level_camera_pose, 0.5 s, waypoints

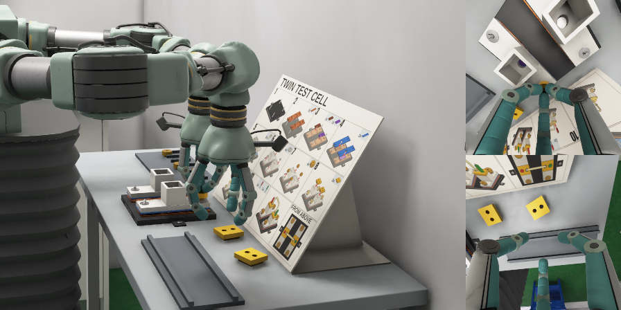R 3 434 1225, 0 100 1, -32 1 -95, 55, tips 0 -35 146, 31 17 147, -31 18 147. L -45 472 1477, 0 100 0, -11 0 99, 6, tips 0 12 147, 9 -5 146, -10 -4 146. Base. Camera 535, 1 27 96, 100 -4 0
R501609556500600501468501405055t500500500i500500500m500500500 L489618619500600500489500599006t500500500i500500500m500500500 B500500500

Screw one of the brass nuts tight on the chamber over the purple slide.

L489619619500600500592500539006t500498499i501499501m500497501
